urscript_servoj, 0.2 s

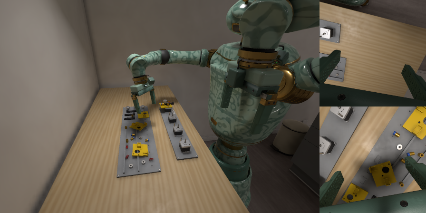R joints 100 19 -89 80 -111 108 -110, 514 -47 145, -18 15 -97, 70 72 -2, 110. L joints 23 134 4 129 164 -93 58, 317 339 307, 0 0 -100, 0 100 0, 110. Torso joints 282. Base. Camera 567 620 495, -16 -87 -47, -99 17 1
servoj([1.7504, 0.3314, -1.5451, 1.3891, -1.9347, 1.8897, -1.9126]) # right
rq_move(0) # right
servoj([0.4016, 2.3469, 0.0703, 2.2476, 2.8612, -1.6237, 1.0061]) # left
rq_move(0) # left
set_torso([0.282])
set_base([0.000, 0.000, 0.0000])

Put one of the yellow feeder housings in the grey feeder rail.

servoj([1.8100, 0.3199, -1.6287, 1.3730, -2.0226, 1.8657, -1.9953]) # right
